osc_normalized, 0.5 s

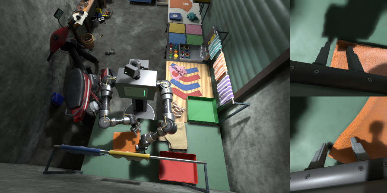R 417 46 830, 35 28 -89, 83 -54 15, 56. L 590 79 829, 18 -17 -97, 21 -96 21, 39. Base. Camera 769 123 2278, -48 -3 -88, -9 100 2

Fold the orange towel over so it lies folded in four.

[-0.003, -0.002, -0.070, 0.000, 0.000, 0.000, -0.02, 0.001, -0.003, -0.074, 0.000, 0.000, 0.000, 0.30, 0.000, 0.000, 0.000]
